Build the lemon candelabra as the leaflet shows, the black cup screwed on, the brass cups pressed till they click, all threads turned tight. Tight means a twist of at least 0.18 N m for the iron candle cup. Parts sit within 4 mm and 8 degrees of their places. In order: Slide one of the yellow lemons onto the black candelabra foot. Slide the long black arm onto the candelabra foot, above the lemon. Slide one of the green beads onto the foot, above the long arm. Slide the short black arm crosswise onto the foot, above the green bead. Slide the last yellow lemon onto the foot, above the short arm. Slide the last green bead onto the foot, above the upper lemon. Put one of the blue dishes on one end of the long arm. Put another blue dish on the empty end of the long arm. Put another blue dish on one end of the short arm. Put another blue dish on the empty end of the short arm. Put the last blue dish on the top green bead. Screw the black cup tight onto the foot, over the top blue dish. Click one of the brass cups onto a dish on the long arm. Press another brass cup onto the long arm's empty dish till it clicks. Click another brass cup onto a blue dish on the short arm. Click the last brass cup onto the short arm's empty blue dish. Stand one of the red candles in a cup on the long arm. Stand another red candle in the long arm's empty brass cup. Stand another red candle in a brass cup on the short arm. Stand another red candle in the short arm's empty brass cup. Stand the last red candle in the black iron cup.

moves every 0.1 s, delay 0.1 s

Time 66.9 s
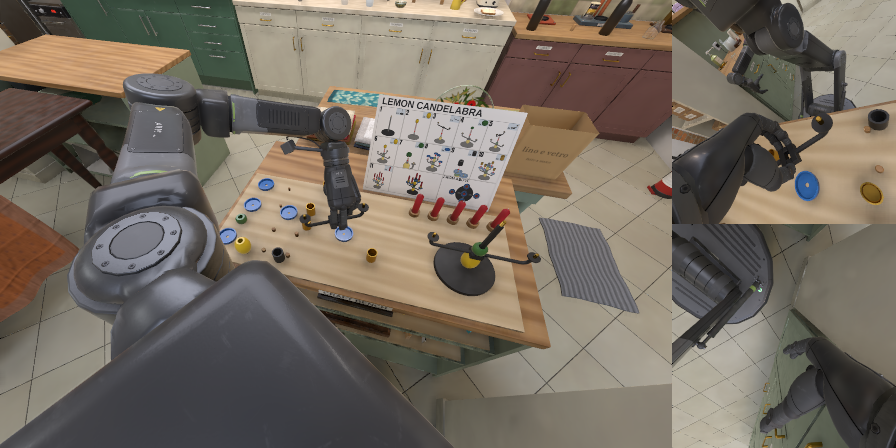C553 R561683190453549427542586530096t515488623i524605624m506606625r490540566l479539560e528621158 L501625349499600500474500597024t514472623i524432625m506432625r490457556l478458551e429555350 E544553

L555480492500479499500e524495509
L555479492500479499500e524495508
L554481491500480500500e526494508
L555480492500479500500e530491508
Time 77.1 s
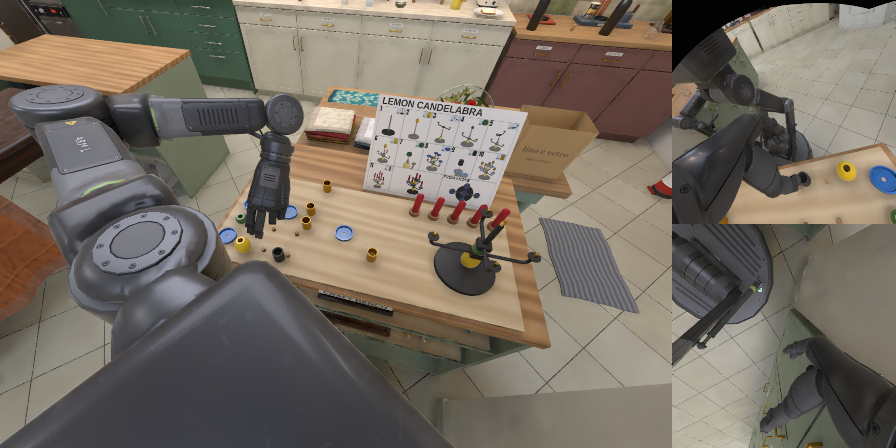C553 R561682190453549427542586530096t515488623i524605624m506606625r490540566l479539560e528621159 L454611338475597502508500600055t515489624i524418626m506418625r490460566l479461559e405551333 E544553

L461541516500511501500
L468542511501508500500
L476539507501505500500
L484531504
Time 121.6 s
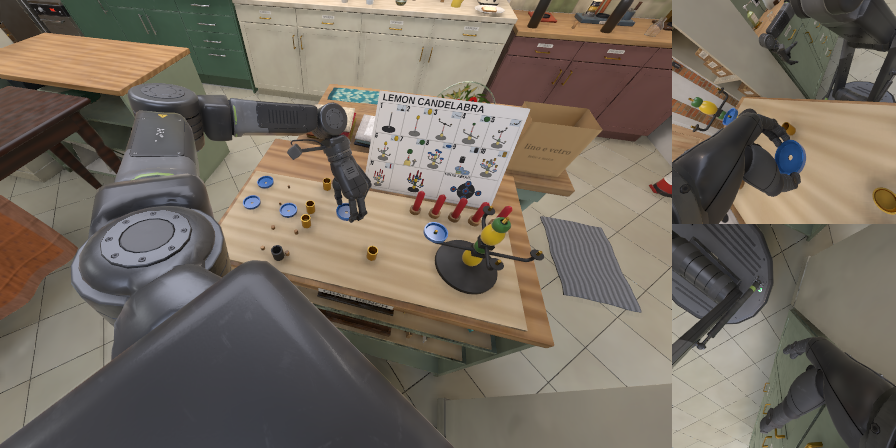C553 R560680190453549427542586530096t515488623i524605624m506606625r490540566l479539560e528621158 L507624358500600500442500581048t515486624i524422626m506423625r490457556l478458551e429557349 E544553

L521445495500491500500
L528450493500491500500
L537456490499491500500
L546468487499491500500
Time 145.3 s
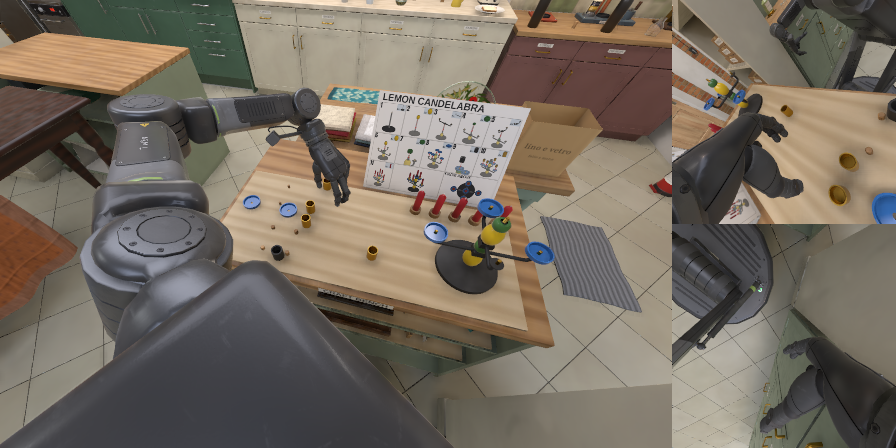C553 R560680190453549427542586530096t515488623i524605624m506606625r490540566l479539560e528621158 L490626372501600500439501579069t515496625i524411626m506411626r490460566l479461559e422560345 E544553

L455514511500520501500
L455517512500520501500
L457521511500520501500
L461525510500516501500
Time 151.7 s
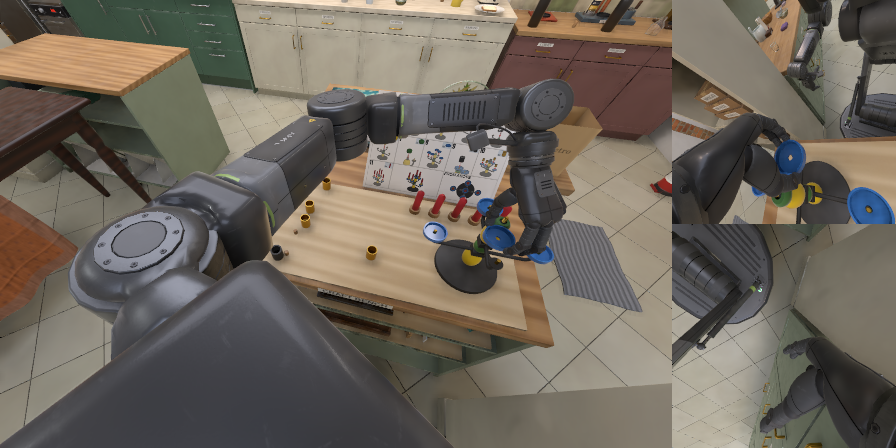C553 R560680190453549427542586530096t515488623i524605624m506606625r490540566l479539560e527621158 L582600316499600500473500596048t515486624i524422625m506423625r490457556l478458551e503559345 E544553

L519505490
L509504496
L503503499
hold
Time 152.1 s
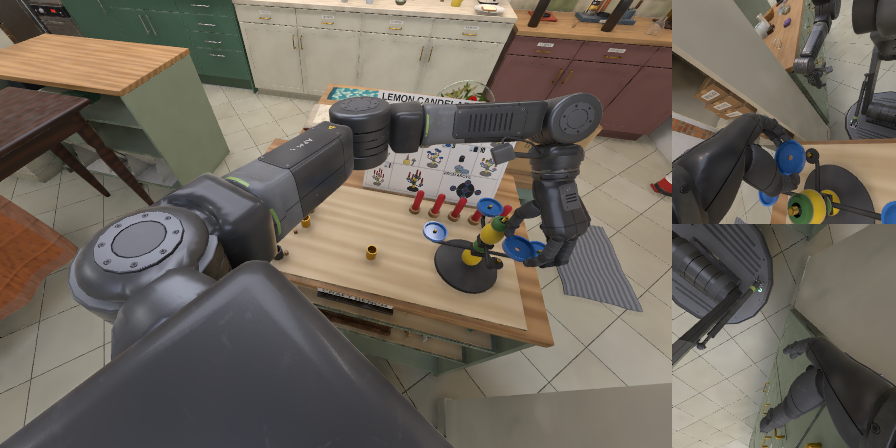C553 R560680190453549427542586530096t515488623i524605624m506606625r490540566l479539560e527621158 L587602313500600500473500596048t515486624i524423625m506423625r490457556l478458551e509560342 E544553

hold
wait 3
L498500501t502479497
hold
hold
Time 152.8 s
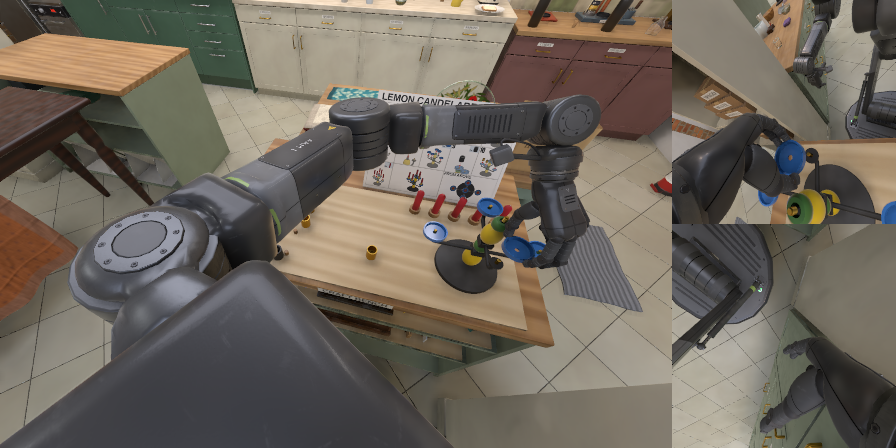C553 R560680190453549427542586530096t515488623i524605624m506606625r490540566l479539560e527621158 L587602313500600500473500596048t515486624i524423625m506423625r490457556l478458551e508560342 E544553

hold
Lt503480497
hold
hold
hold
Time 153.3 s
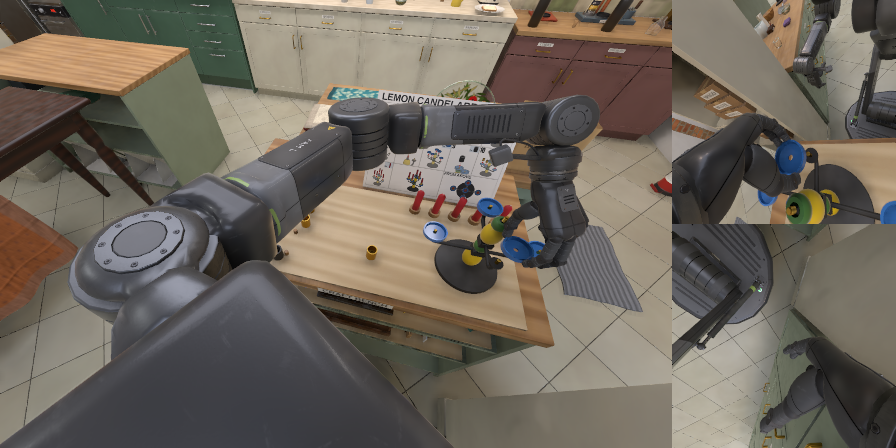C553 R560680190453549427542586530096t515488623i524605624m506606625r490540566l479539560e527621158 L587602313500600500473500596049t516486624i524422625m506423625r490457556l478458551e508560342 E544553

hold
L493502498
L487505496
L485509497
L489510498
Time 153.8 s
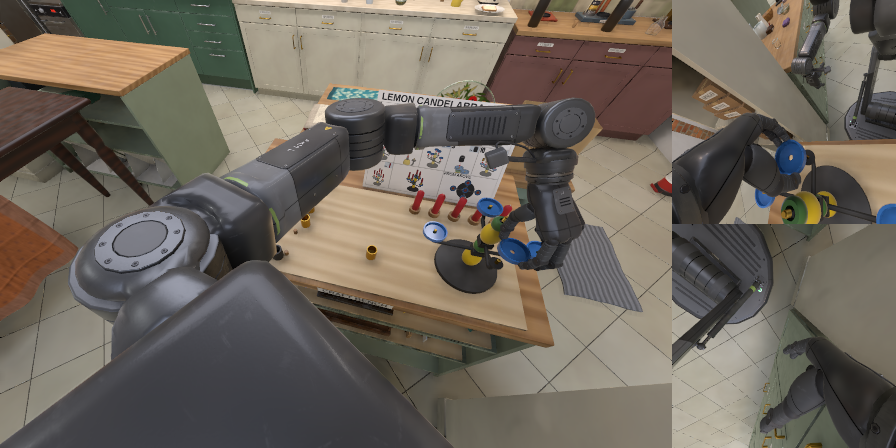C553 R560680190453549427542586530096t515488623i524605624m506606625r490540566l479539560e527621158 L584604312500600500473500596049t516486624i524422625m506423625r490457556l478458551e505562344 E544553

L493510499
L497509499
L500509500
L500509500
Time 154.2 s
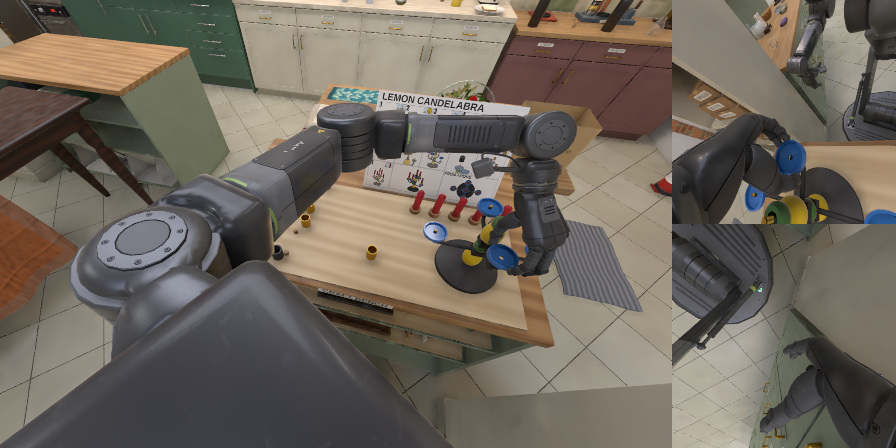C553 R560680190453549427542586530096t515488623i524605624m506606625r490540566l479539560e527621158 L582607311500600500473500596049t516486624i524422625m506423625r490457556l478458551e503563345 E544553

hold
hold
L500499501
hold
hold
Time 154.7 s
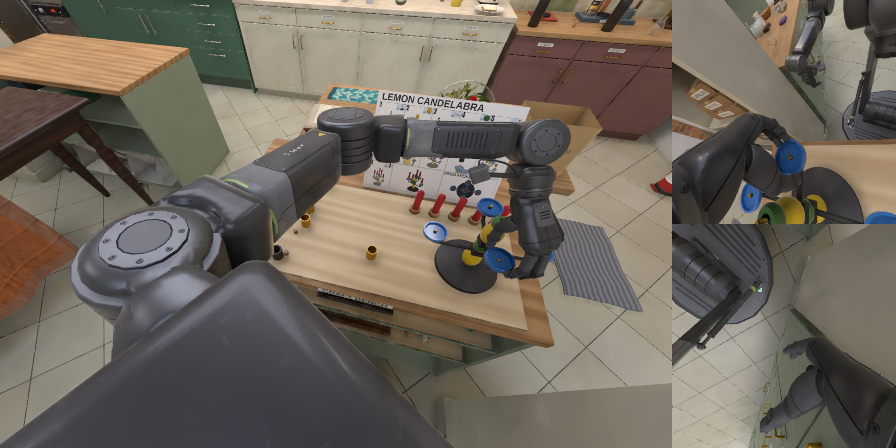C553 R560680190453549427542586530096t515488623i524605624m506606625r490540566l479539560e527621158 L582610311500600500473500596049t516486624i524422625m506423625r490457556l478458551e503565344 E544553

L500502500
L499504500t501484498i499508499m500506499
L499505500t500495500i500503500m500502500
Lt500501500i500499500m500499500
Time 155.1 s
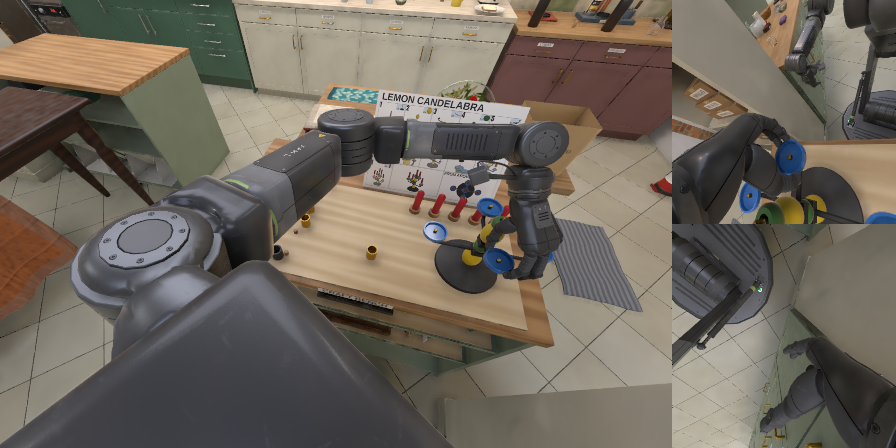C553 R560680190453549427542586530096t515488623i524605624m506606625r490540566l479539560e527621158 L582611311500600500473500596049t516487624i524422625m506423625r490457556l478458551e503566344 E544553

L500499501t500501500i500499500m500499500e501496500
L500495501t500501500i500498500m500498500
L499488501t500502500i500498500m500498500
L495482502t500505500i500494500m500493500r500501501l500501501
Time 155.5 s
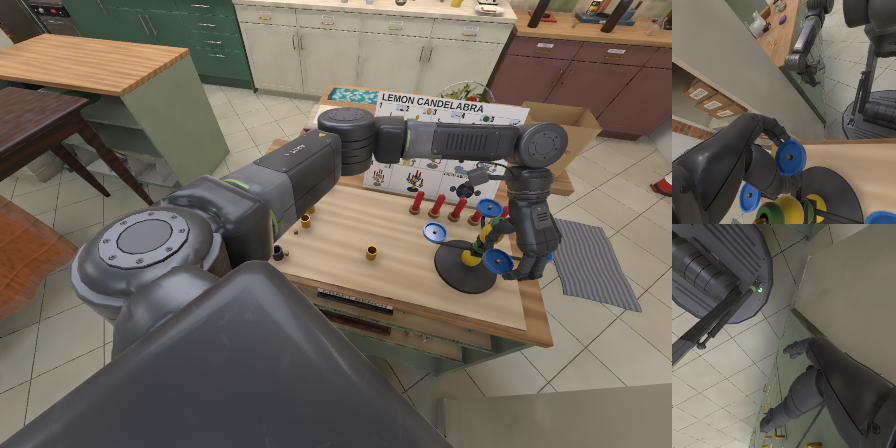C553 R560680190453549427542586530096t515488623i524605624m506606625r490540566l479539560e527621158 L582610311500600500473500596054t516489625i524420625m506421626r490457556l478458551e503565345 E544553

L481481510500498500500t500507500i499491500m500490500r500501502l500500503
L466486518500496500500t499505500m500492500r500501505l500501504
L453496524500494500500r500501504l501502506e450499522
L448505525500492500500i500499500r500501506e443501520
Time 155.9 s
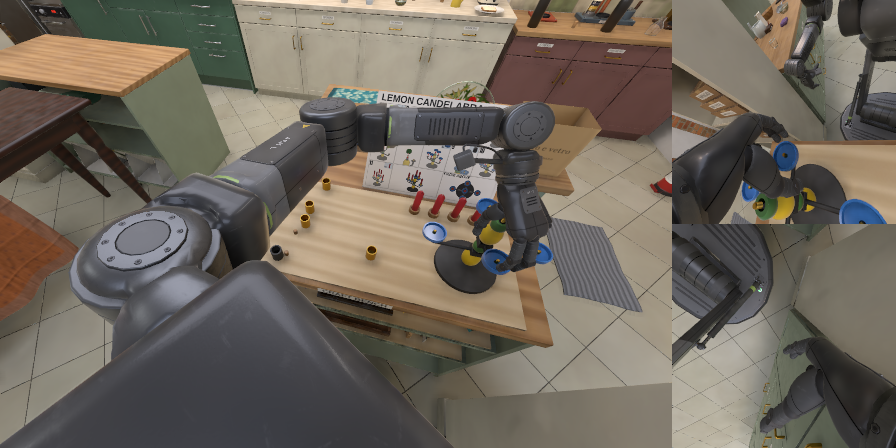C553 R560680190453549427542586530096t515488623i524605624m506606625r490540566l479539560e527621158 L571605317500600501469499595068t515495625i523411625m506411626r490459560l478459555e491563351 E544553

L447511526499490501500r500501505l500501502e439504516
L448513526499489501500r500501505l500500502e438505511
L449514526499489501500r500500502e437505506
L449513525500489500500r500500501e438502501
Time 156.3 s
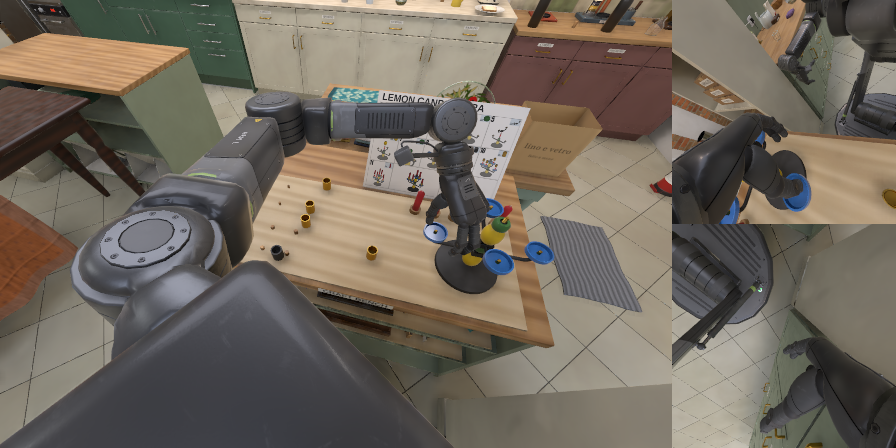C553 R560680190453549427542586530096t515488623i524605624m506606625r490540566l479539560e527621158 L553609326500600500457500590069t515495625i524411625m506411626r490460565l478460558e472564355 E544553

L449513526500489500500e438499497
L449513525500489500500r500500501l501501501e441497493
L449514525500489501500e442497489
L450513525500489500500e446494486
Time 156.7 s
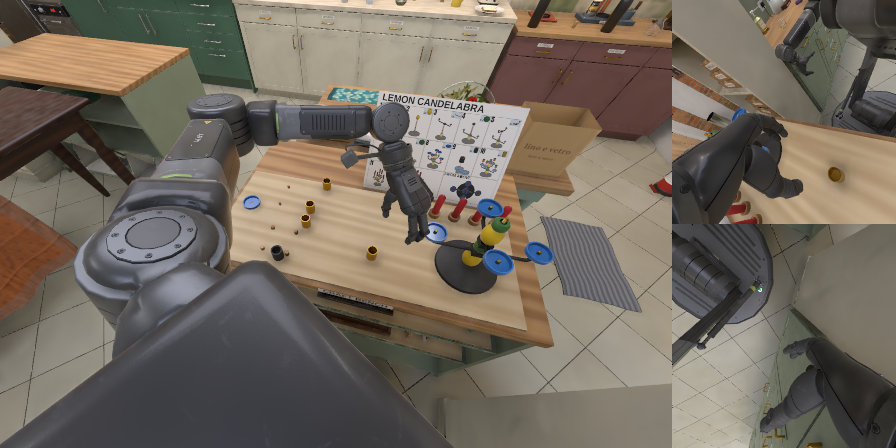C553 R560680190453549427542586530096t515488623i524605624m506606625r490540566l479539560e527621158 L532614336500600500443500582069t515495625i524411625m506411626r490460566l479461559e448564354 E544553

L450514526500489501500e450491484
L450514526500488501500
L451513526500488500500
L450513526500489500500
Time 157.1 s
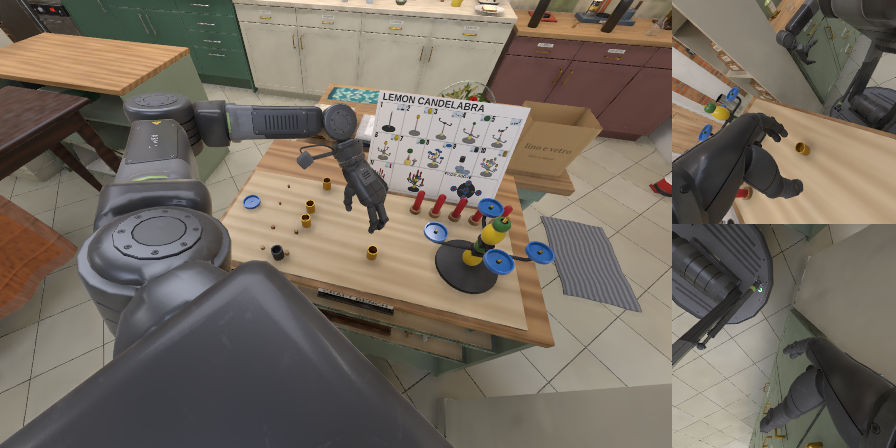C553 R560680190453549427542586530096t515488623i524605624m506606625r490540566l479539560e528621158 L512620346500600500431500572069t515495625i524411625m506411626r490460566l479461560e427560348 E544553

L450513526500489500500
L450513525500489501500
L451513525500489501500
L450513526500489500500
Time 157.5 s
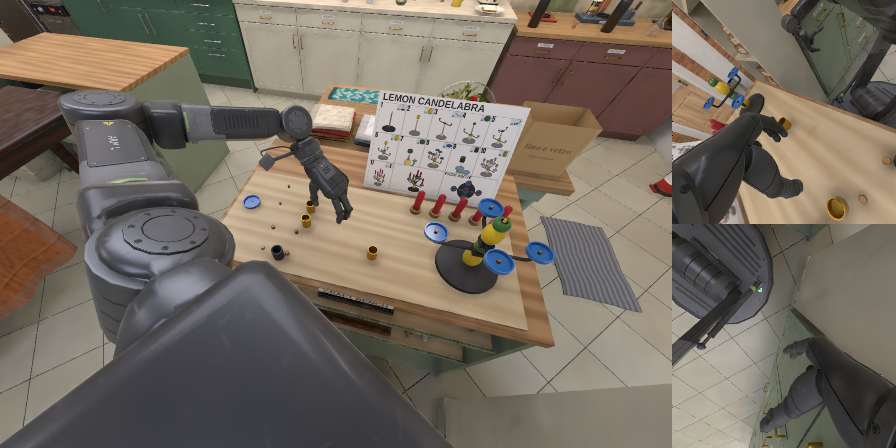C553 R561680190453549427542586530096t515488623i524605624m506606625r490540566l479539560e528621158 L489626358500600500419500559069t515495625i524411625m506411626r490460566l479461560e410554337 E544553

L450513526500489500500
L450513525500489500500
L450514525500488501500
L450514526500488501500
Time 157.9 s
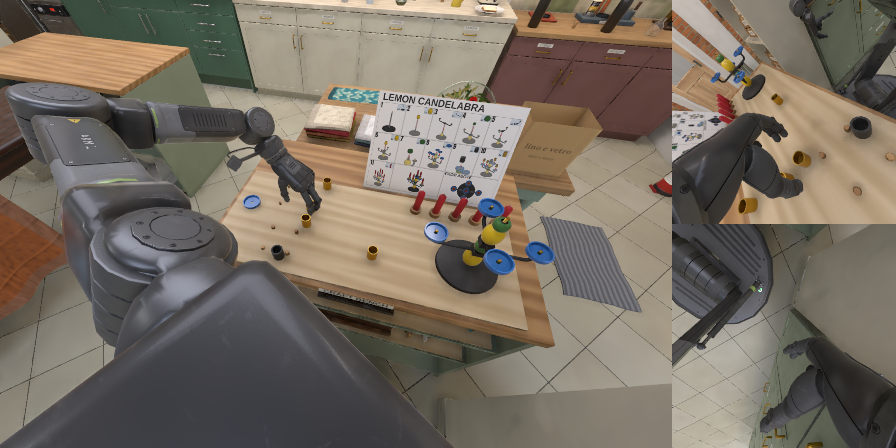C553 R561680190453549427542586530096t515488623i524605624m506606625r490540566l479539560e528621158 L468631368501600500411501546069t515495625i524411625m506411626r490460566l479461560e403549331 E544553

L450514525500489501500
L451513525500489500500
L451513525500490500500
L451514525500491500500
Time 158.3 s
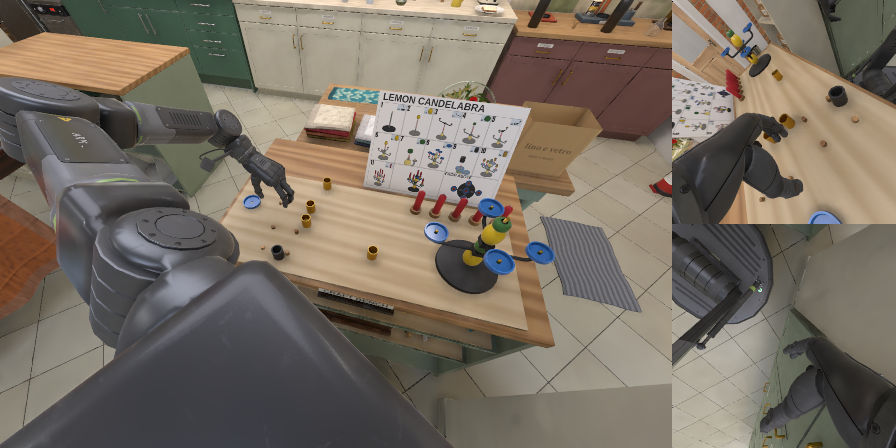C553 R561680190453549427542586530096t515488623i524605624m506606625r490540566l479539560e528621158 L448637378501600500405501532069t515495625i524411625m506411626r490460566l479461560e402548330 E544553

L456513523500493501500
L462511520501495501500
L472508514
L482505509
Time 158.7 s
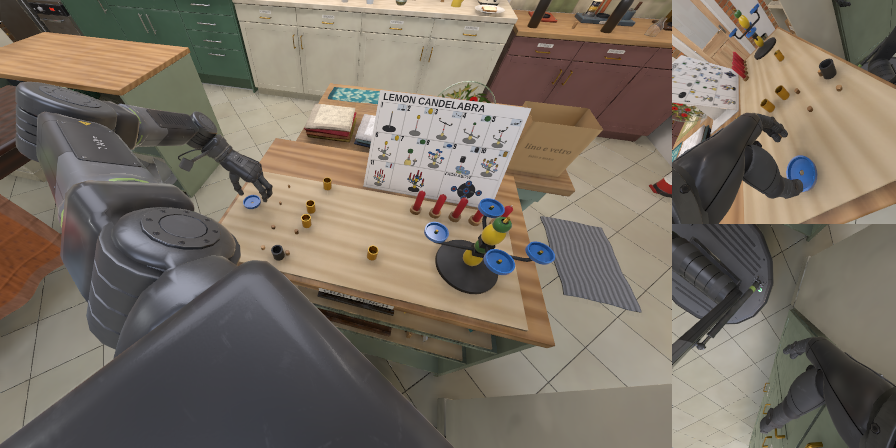C553 R561680190453549427542586530096t515488623i524605624m506606625r490540566l479539560e528621158 L432642386501600500403501525069t515495625i524411625m506411626r490460566l479461560e405551333 E544553

L493503505
L499502502
L502501501
hold
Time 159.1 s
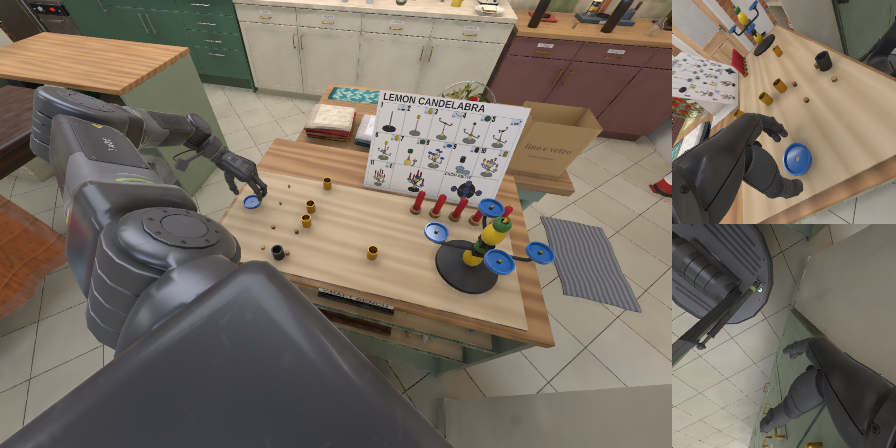C553 R561680190453549427542586530096t515488623i524605624m506606625r490540566l479539560e528621158 L430643388500600500403500525069t515495625i524411625m506411626r490460566l479461560e406553334 E544553

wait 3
L502499500
L503499499
hold
hold
L502499500
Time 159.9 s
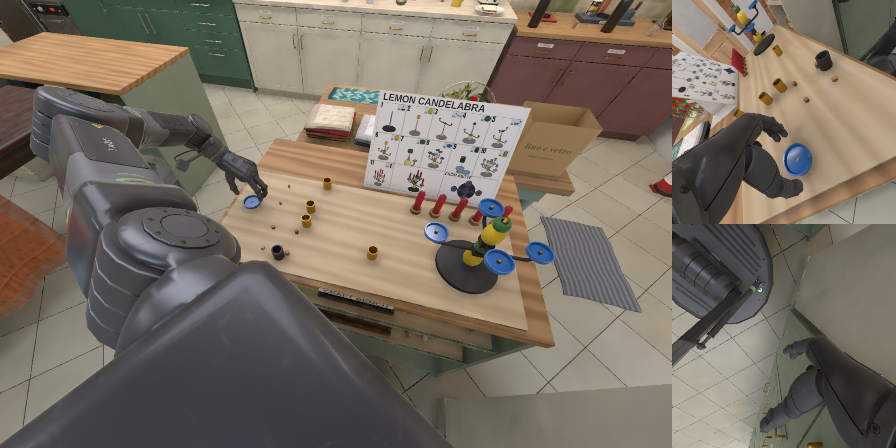C553 R561680190453549427542586530096t515488623i524605624m506606625r490540566l479539560e528621158 L430643387500600500403500525069t515495625i524411625m506411626r490460566l479461560e406553334 E544553

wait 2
L502502500
L501507500t500494500i500503500m500503499r500500499l500500499
L501512500499500500500t500498500i500502500m500502500r499500500l500499500
L501513500t500496500i500502500m500502500r500500499
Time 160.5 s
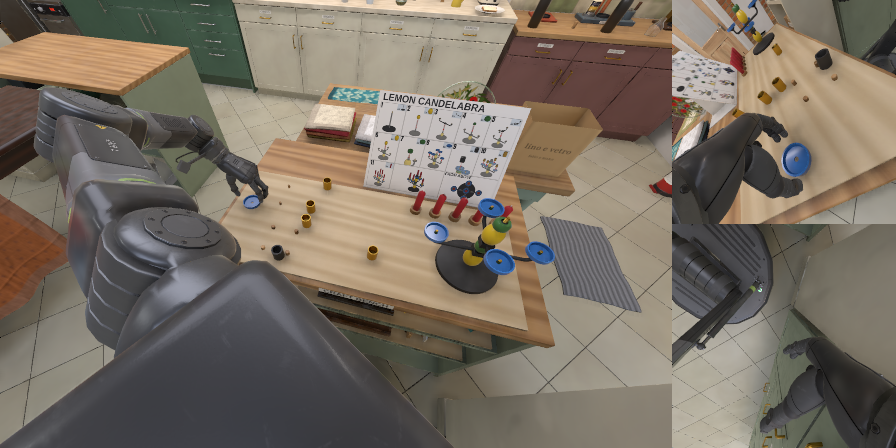C553 R561680190453549427542586530096t515488623i524605624m506606625r490540566l479539560e528621158 L430645388500600500403500524065t515493625i524413625m506413625r490460566l479461559e406554334 E544553

L502511500t500488500i500506500m500507500r500500498l500500498
L501508500t500496500i500505500m500505500r501500500l500501500
Lt500497500i500509500m500509500r500500501
Lt500503500i500505500m500505500l500500501
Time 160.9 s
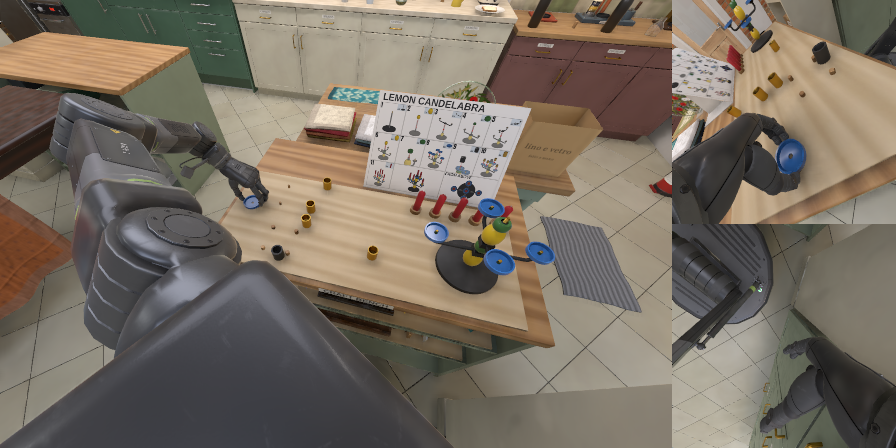C553 R561680190453549427542586530096t515488623i524605624m506606625r490540566l479539560e528621158 L430650387500600499403501525053t515487625i524418626m506419625r491460566l479461559e409557336 E544553

L501499500i500499500m500505500
Lt500493499i500501499m500501499r500500499
Lt501481498i499507499m500505499r500500497l501499498
Lt502472494i499513498m500509497
Lt502475495m500512497r500500497l501500497
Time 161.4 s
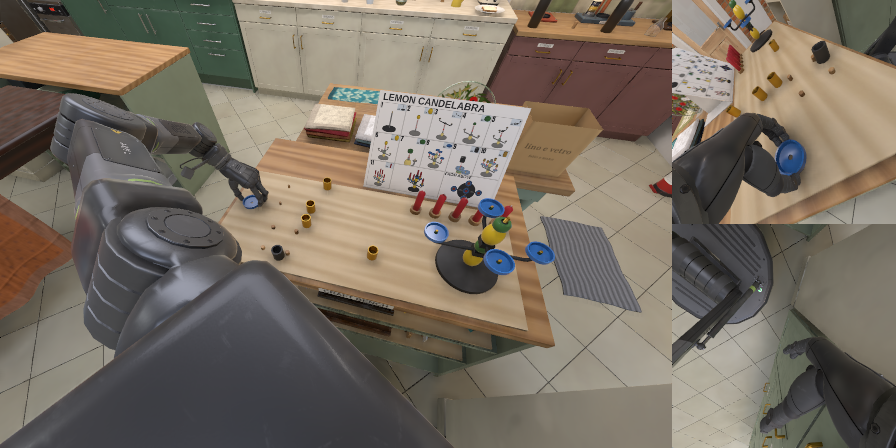C553 R561680190453549427542586530096t515488623i524605624m506606625r490540566l479539560e528621158 L430650387500600500403500525050t515486624i524420625m506421625r490460565l479461559e409557336 E544553

Lt502474494i499515498m500514496r500500497l500500498
Lt502475495r500500497l500500498
Lt502476495m500514497r500500497l500500498
Lt502476495i498514498m499513497r500500497l501499498
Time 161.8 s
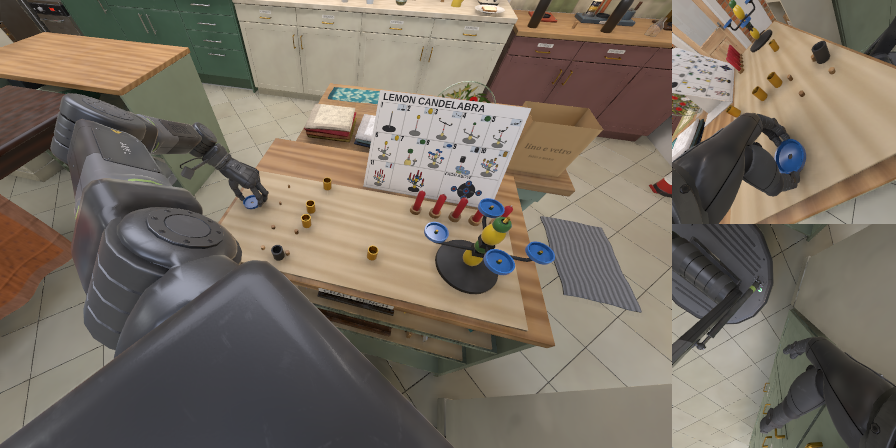C553 R561680190453549427542586530096t515488623i524605624m506606625r490540566l479539560e528621158 L430650387500600500403500525048t515485624i524421625m506422625r490460561l479460555e409557336 E544553

Lt502477496i498513499m499512498l500499498
Lt501479496i498512499m500511498r500499497l500499498
Lt501480497i499511499m500510498l500500498
L502498500t501481497l500499498
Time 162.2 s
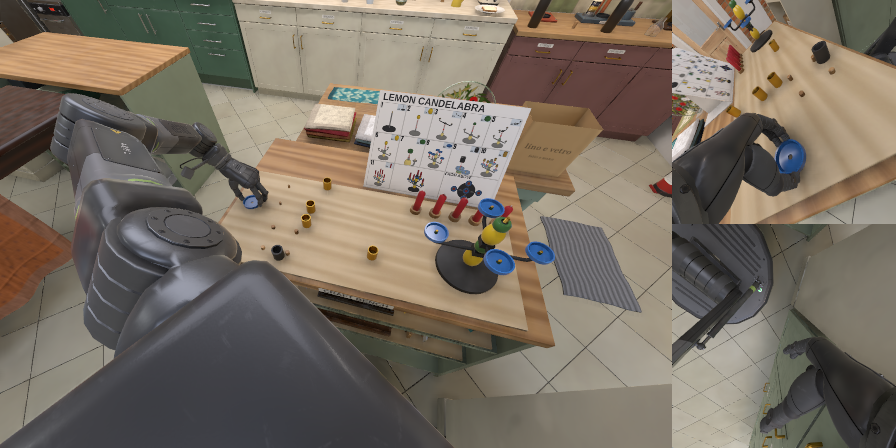C553 R561680190453549427542586530096t515488623i524605624m506606625r490540566l479539560e528621158 L430650387500600500403500525048t515485624i524421626m506422625r491459558l479459553e409557336 E544553

L502493500t501482497i499510499m500509498r499499499
L503486499
L510477497t501482497r499499499
L523470492r500498499
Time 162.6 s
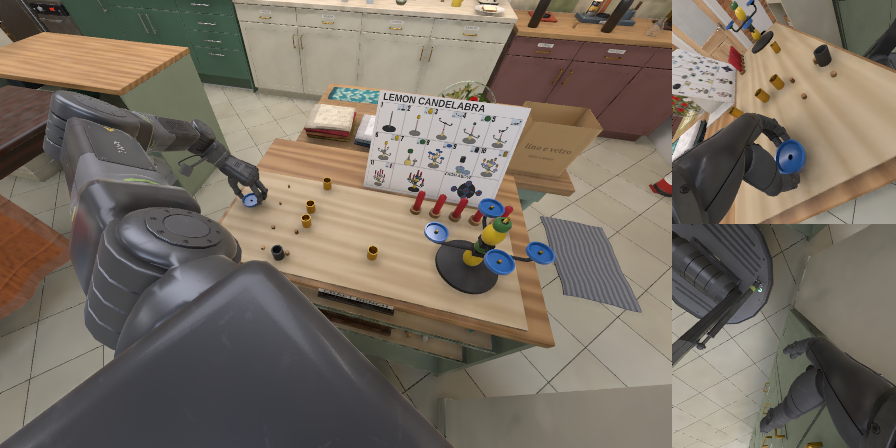C553 R561680190453549427542586530096t515488623i524605624m506606625r490540566l479539560e528621158 L431646387500600500403500525049t515485624i524421626m506422625r490458557l478458551e408555335 E544553

L536467489
L546470485
L552475484
L554480483
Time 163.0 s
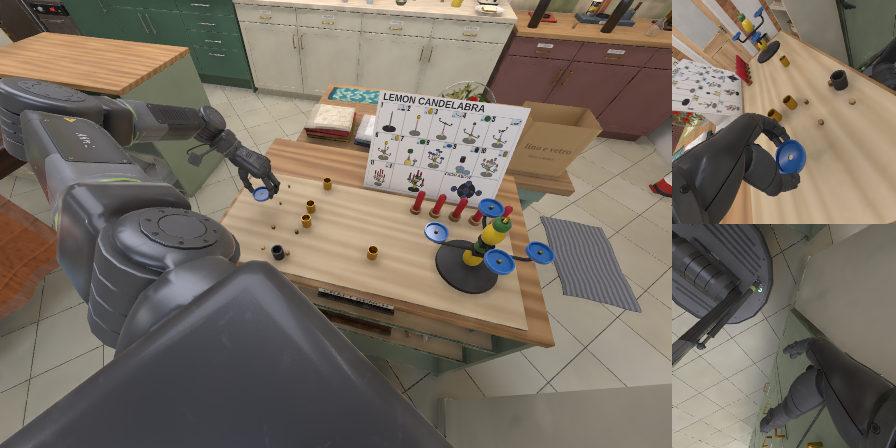C553 R561680190453549427542586530096t515488623i524605624m506606625r490540566l479539560e528621158 L448634382500600500403500525049t515485624i524421626m506422625r490457556l478458551e402547330 E544553

L555482483
L556482482
L556481482
L555482482
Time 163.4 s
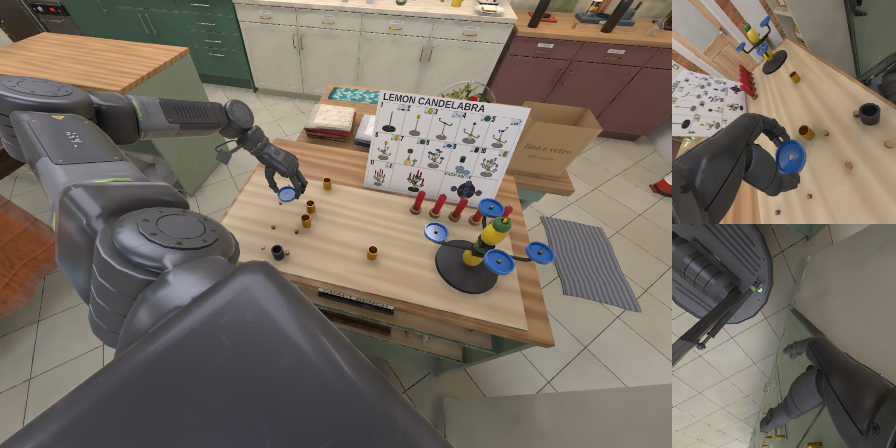C553 R561680190453549427542586530096t515488623i524605624m506606625r490540566l479539560e528621158 L467628375500600500403500525049t515485624i524421626m506422625r490457556l478458551e402547330 E544553

L555482482
L555483482
L556482482
L556482482
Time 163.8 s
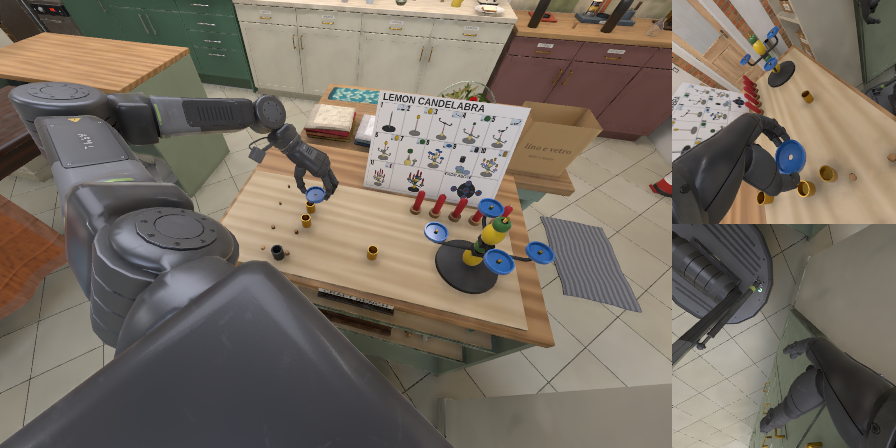C553 R561680190453549427542586530096t515488623i524605624m506606625r490540566l479539560e528621158 L491620367500600500403500525049t515485624i524421626m506422625r490457556l478458551e407552335 E544553

L556482482e523513520
L555482482e528511521
L555482482e530509521
L555483481
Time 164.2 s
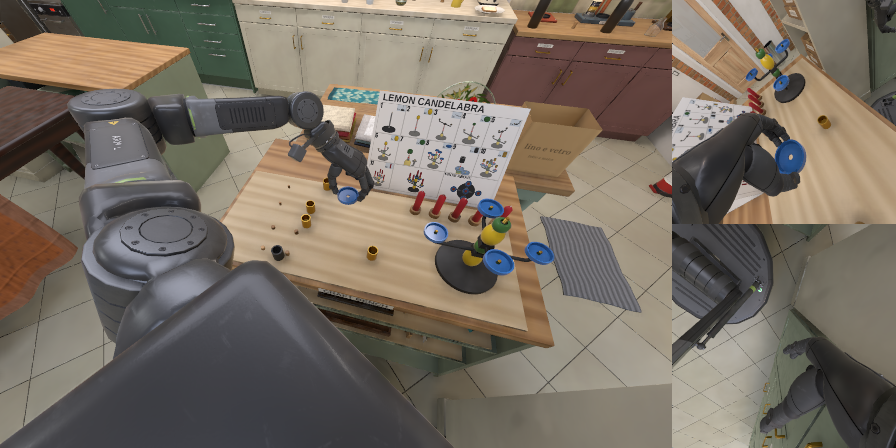C553 R561680190453549427542586530096t515488623i524605624m506606625r490540566l479539560e528621158 L512613360500600500403500525049t515485624i524421626m506422625r490457556l478458551e418557343 E544553

L555482481
L556482482
L556483482
L556483482
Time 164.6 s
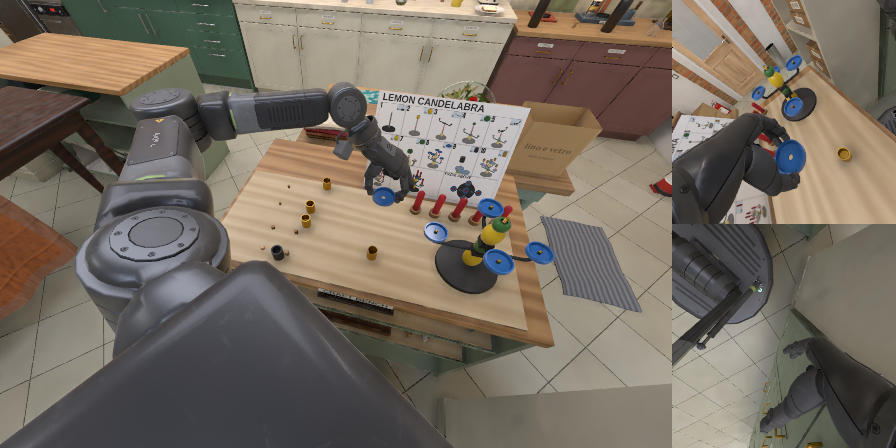C553 R560680190453549427542586530096t515488623i524605624m506606625r490540566l479539560e528621158 L534607353500600500403500525049t515485624i524421626m506422625r490457556l478458551e435561351 E544553

L555482482
L555482482e553498511
L556482482e556495508
L555483482e554492505
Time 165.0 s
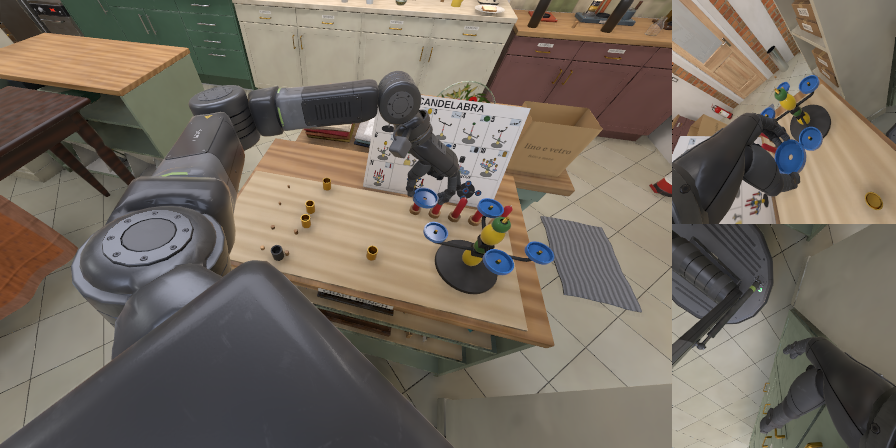C553 R560680190453549427542586530096t515488623i524605624m506606625r490540566l479539560e527621158 L555600346500600499403500525049t515485624i524421626m506422625r490457556l478458551e456561356 E544553

L555483482e555492501
L554482482
L552482482
L547485484
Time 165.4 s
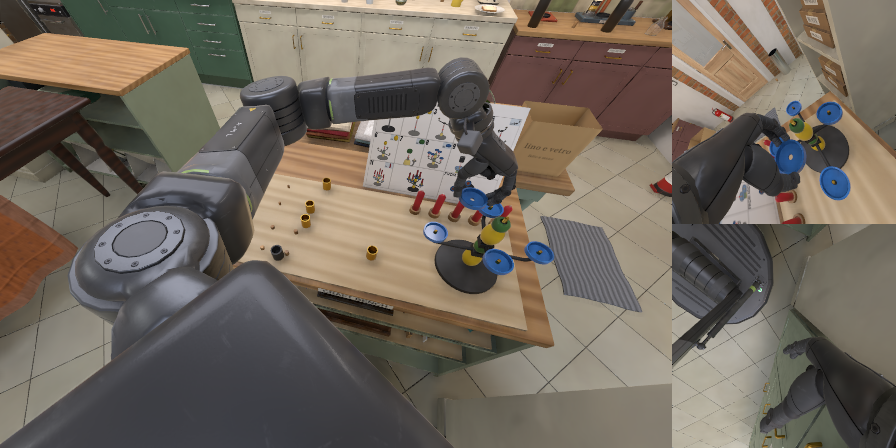C553 R560680190453549427542586530096t515488623i524605624m506606625r490540566l479539560e527621158 L574594339500600499403500525049t515485624i524421626m506422625r490457556l478458551e473558356 E544553

L537488488
L525491492
L514496496
L506500499
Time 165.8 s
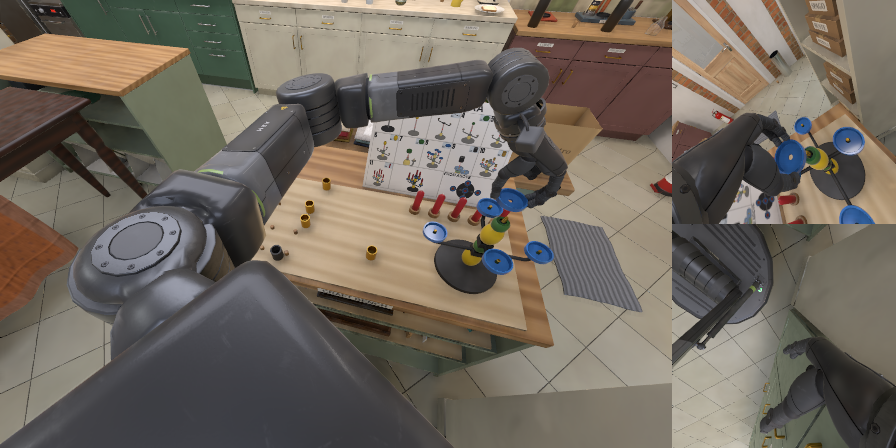C553 R560680190453549427542586530096t515488623i524605624m506606625r490540566l479539560e527621158 L588590334500600500403500525049t515485624i524421626m506422625r490457556l478458551e489555352 E544553

hold
L500501501
hold
hold
hold
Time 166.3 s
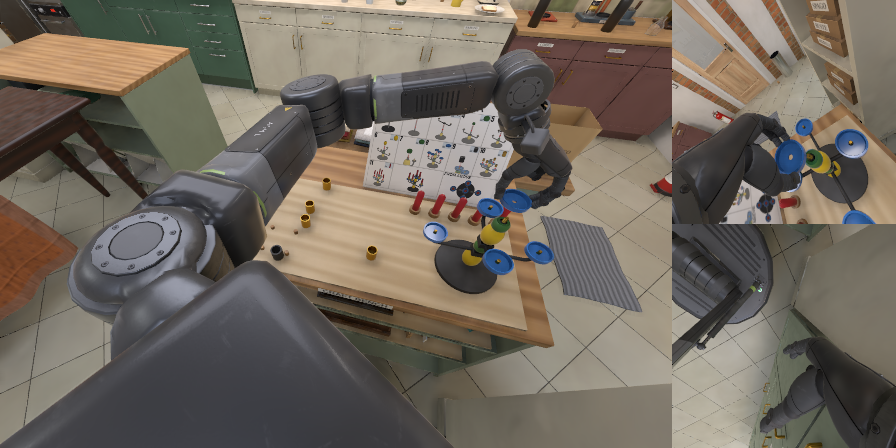C553 R560680190453549427542586530096t515488623i524605624m506606625r490540566l479539560e527621158 L588590334500600500403500525049t515485624i524421626m506422625r490457556l478458551e490556352 E544553

hold
L498500501
Li498511498m501509498
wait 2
L498503494t501480497
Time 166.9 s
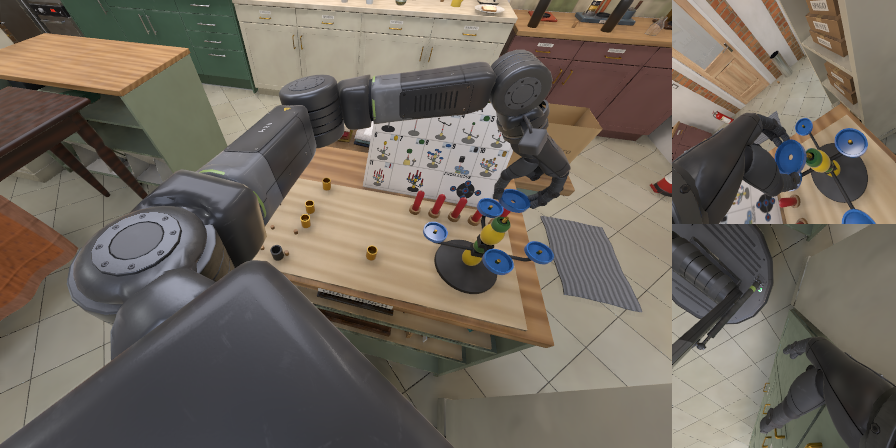C553 R560680190453549427542586530096t515488623i524605624m506606625r490540566l479539560e527621158 L588590335500600500403500525049t515486624i524422625m507422625r490457556l478458551e489556352 E544553

L496506489
L495509487
L496510491
L498510495
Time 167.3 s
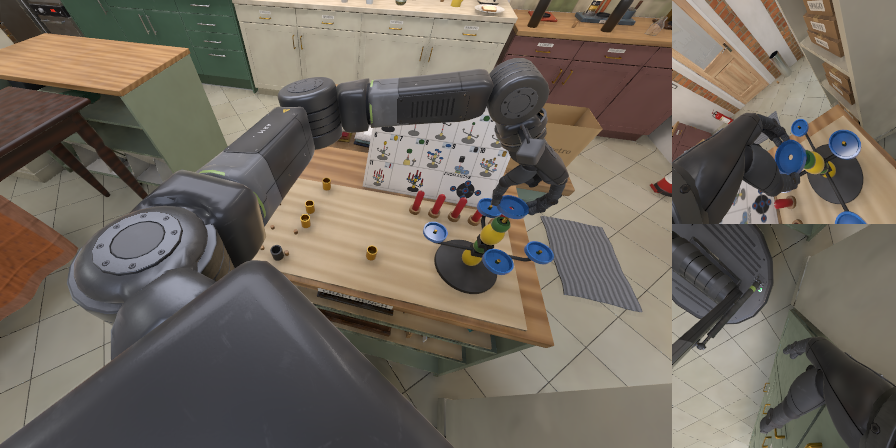C553 R560680190453549427542586530096t515488623i524605624m506606625r490540566l479539560e527621158 L587592331500600500403500525049t515486624i524422625m507422625r490457556l478458551e488557352 E544553

L500509498
L500508499
L500509500
hold
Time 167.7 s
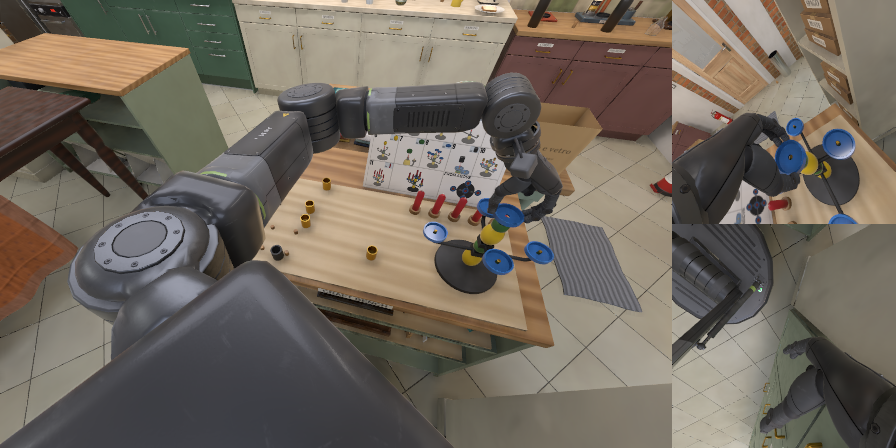C553 R560680190453549427542586530096t515488623i524605624m506606625r490540566l479539560e527621158 L586596330501600500403501525049t514486624i524422625m507422625r490457556l478458551e488559352 E544553

L500505501500500501500
L500502501t503480497m500510498
hold
hold
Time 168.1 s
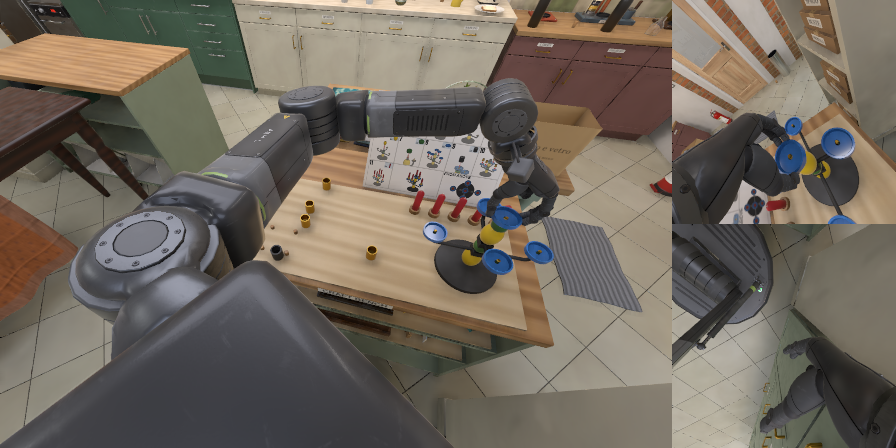C553 R560680190453549427542586530096t515488623i524605624m506606625r490540566l479539560e527621158 L586598330500600500403500524049t515485625i524421625m507422625r490457556l478458551e488560352 E544553

hold
L499502500
L499504500t501484498i499509499m500508498
L499505501t500495500i500503500m500503500
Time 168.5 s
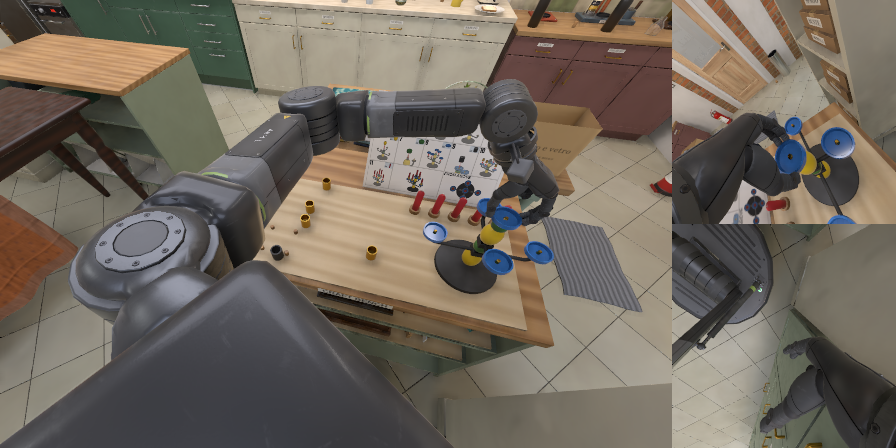C553 R560680190453549427542586530096t515488623i524605624m506606625r490540566l479539560e527621158 L586599330500600500403500524049t516485625i524421625m507422625r490457556l478458551e488560352 E544553

Lt500501500i500499500m500499500
L499499500t500501500i500499500
L499496500t500502500i500498500m500498500
L498488500t500502500i500498500m500498500e500492501
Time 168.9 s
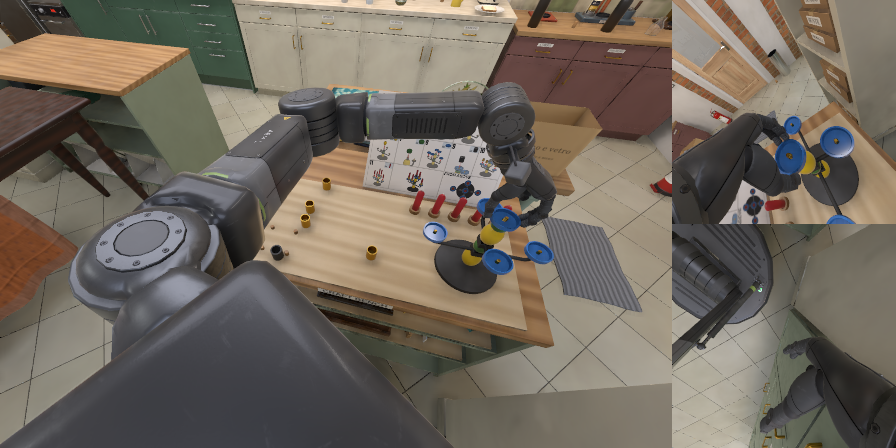C553 R560680190453549427542586530096t515488623i524605624m506606625r490540566l479539560e527621158 L586599330500600500403500524053t516487625i524419625m507420626r490457556l478458551e488561352 E544553

L494481501500501500500t500506500i499495500m500494500r500501501l500501501e495487503
L479480502500503500500t500508500i499492500m500491500r500501502l500502504
L462486503500505500500t499496500i500504500m500504500r500503510l501502508
L448495504500508500500t500495500i500505500m500505500
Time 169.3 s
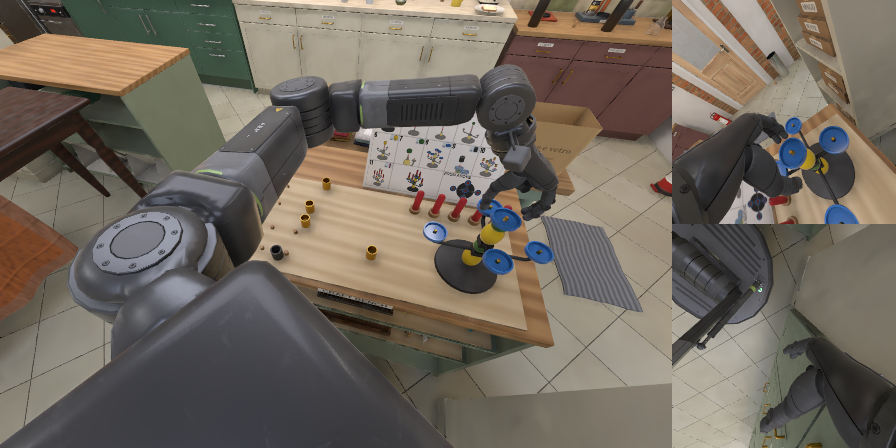C553 R560680190453549427542586530096t515488623i524605624m506606625r490540566l479539560e527621158 L578592330500600500404500528064t515493625i523413625m507413626r490459559l478460555e481557355 E544553

L442503504500511500500t500490500i500510500
L440510504500514501500t500496500i500505500m500505500
L441512504499515501500t500496500i500504500
L442513503499515501500i500501500m500502500
